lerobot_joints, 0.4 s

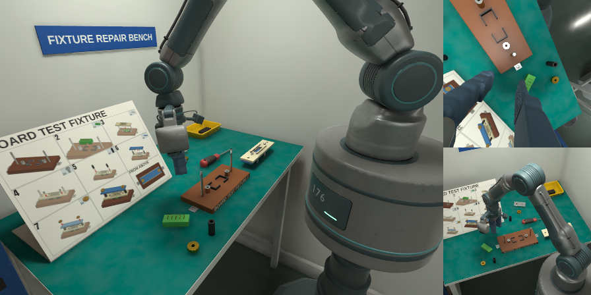R joints 24 40 105 9 41 -22, 507 -190 133, -6 14 -99, 16 98 12, 44. Torso joints 258. Base. Camera 589 408 483, -29 -85 -43, -95 32 0
{"j1.pos": 24.4, "j2.pos": 40.3, "j3.pos": 105.4, "j4.pos": 8.5, "j5.pos": 40.9, "j6.pos": -22.2, "grip.pos": 49, "t1.pos": 257.6, "forward.pos": 0.0, "left.pos": 0.0, "turn_left.pos": 0.0}

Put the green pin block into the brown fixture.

{"j1.pos": 17.4, "j2.pos": 39.5, "j3.pos": 108.8, "j4.pos": 18.1, "j5.pos": 33.1, "j6.pos": -17.1, "grip.pos": 49, "t1.pos": 257.6, "forward.pos": -0.1, "left.pos": -0.1, "turn_left.pos": 0.0}
